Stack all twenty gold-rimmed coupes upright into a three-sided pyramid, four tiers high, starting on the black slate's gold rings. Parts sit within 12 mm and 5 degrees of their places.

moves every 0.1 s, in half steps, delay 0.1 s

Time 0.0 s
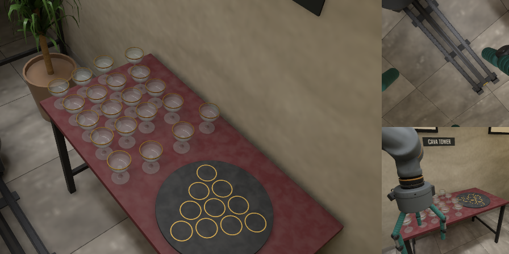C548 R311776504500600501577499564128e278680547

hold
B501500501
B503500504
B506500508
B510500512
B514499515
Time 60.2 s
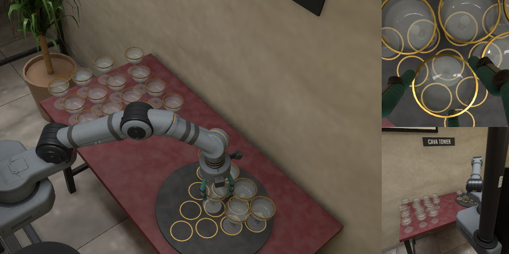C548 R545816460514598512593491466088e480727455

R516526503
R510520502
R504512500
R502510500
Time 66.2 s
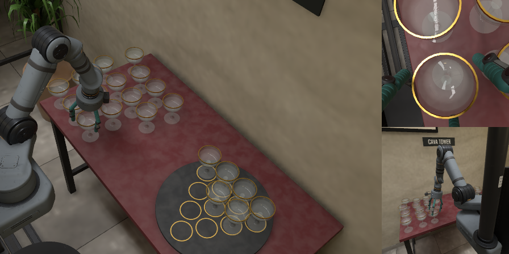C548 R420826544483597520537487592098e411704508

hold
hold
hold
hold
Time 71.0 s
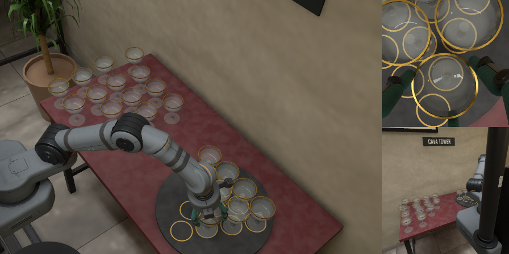C548 R540822438521596517592486464090e475723440

hold
hold
R500500500
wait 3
R500500500500500500510
R500500500500500500509
hold
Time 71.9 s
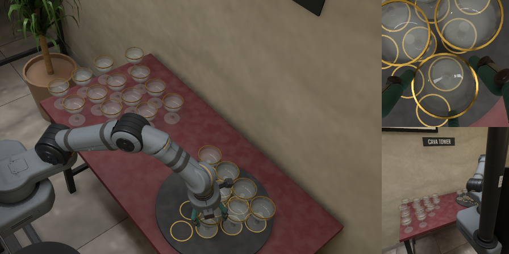C548 R540822438521596517592486464093e475723440

hold
R498492498
R494474494
R484452497
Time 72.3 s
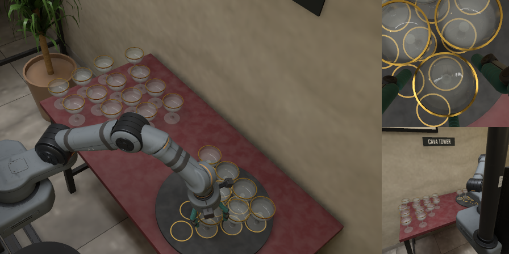C548 R539821438521596517592486464099e475722440

R470432505
R455432526
R440452552
R431474575
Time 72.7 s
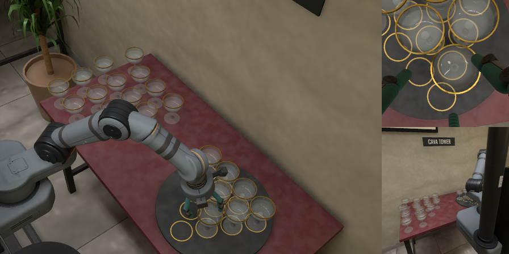C548 R532808441522596517592485464099e467713443

R429490585498500504500
R431500585
R433504585498498504500
R433506585
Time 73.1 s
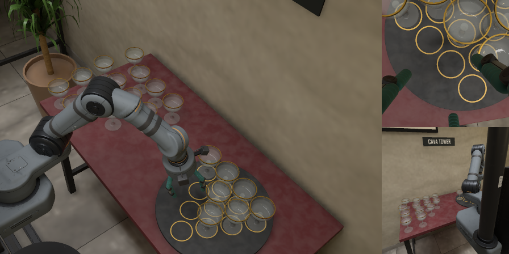C548 R516806461520597516592486464099e452703459

R431506587498498504500
R431506587
R433504585
R433504585498498502500
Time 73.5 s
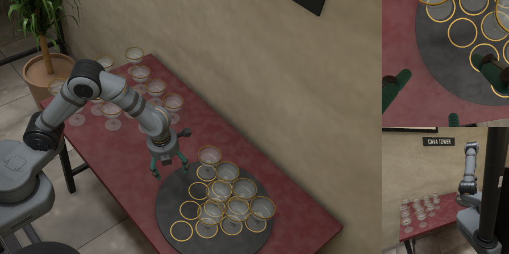C548 R501807480519597515593487465099e441700470

R431504587498498504500
R431506587
R433506585498498502500
R433504585498498502500
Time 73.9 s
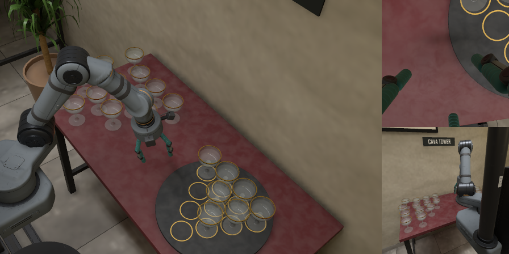C548 R488808496517597514593488466099e433698478

R431504587
R431506587
R433506585498498502500
R433506585498498504500
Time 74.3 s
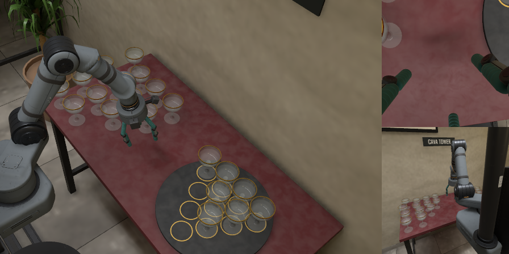C548 R474809515517598513593489466099e423698487

R433504585
R433504585500500502500
R431504585
R431506587500498502500
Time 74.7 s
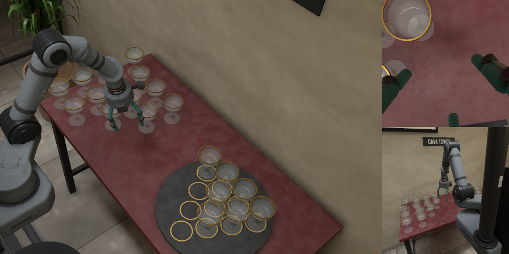C548 R460810533515598512594490467099e415699497

R433506587
R437506582
R441504574500500500500
R450502562
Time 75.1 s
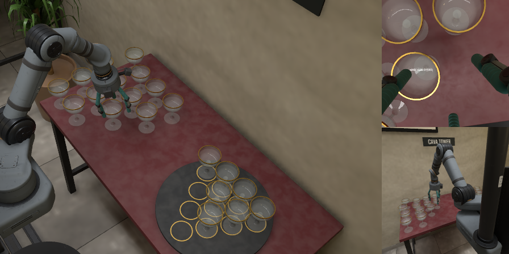C548 R444812553514598511594490467099e405703509

R464502545
R477502529
hold
R498500504
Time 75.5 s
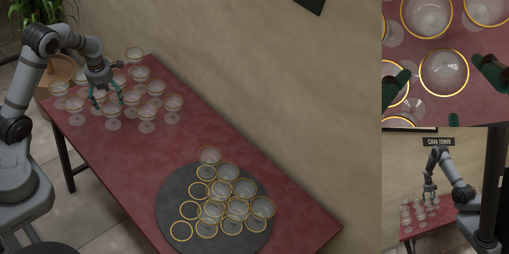C548 R439812560514598511594490468099e402705513

hold
hold
R504524502500500502503
R508548504
R510554506
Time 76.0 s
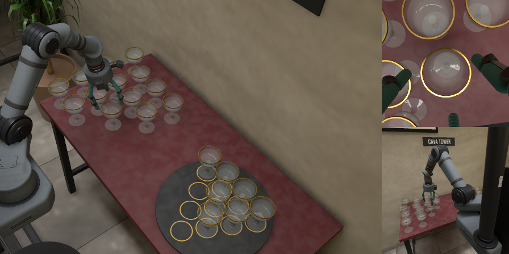C548 R439816561513598511594491468102e404708515

R506544506
R502530502
R502520502
R502512502
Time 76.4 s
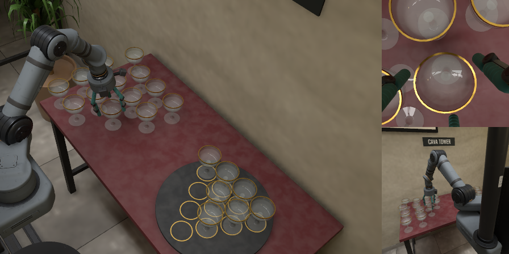C548 R441824561513599511594491468102e406711518

hold
hold
hold
R500500498500500500475
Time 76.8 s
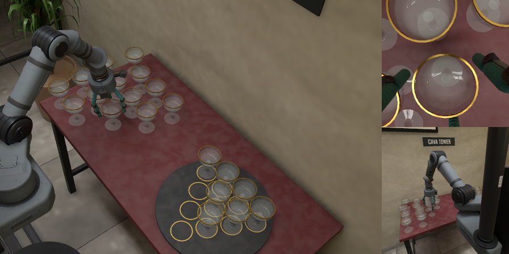C548 R441825562513598511594491468102e407712519

hold
R500500500
hold
hold
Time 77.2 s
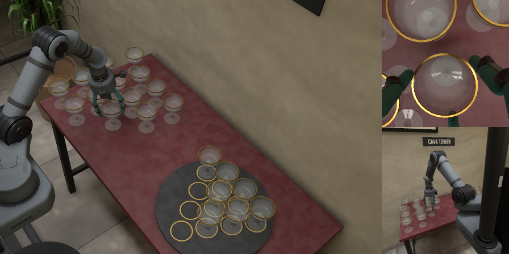C548 R441825562513598511594491468091e407712519

hold
R500500500
hold
R500486500
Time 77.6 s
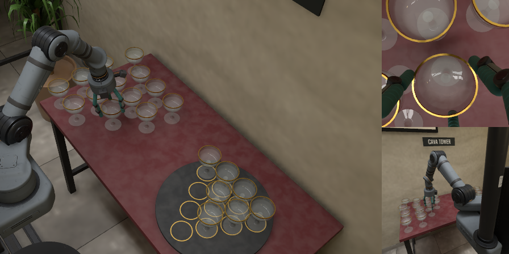C548 R441825562513598511594491468090e407712519

R500464500
R513446485
R533440459500502500500
R550450434500508500500
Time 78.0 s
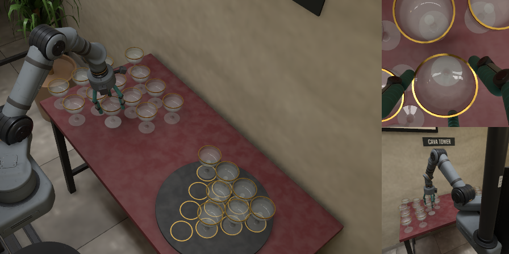C548 R443817559513598512594491468090e406706513

R561470418500518500500
R565488412500526500500
R567496409498530500500
R567498409498530500500
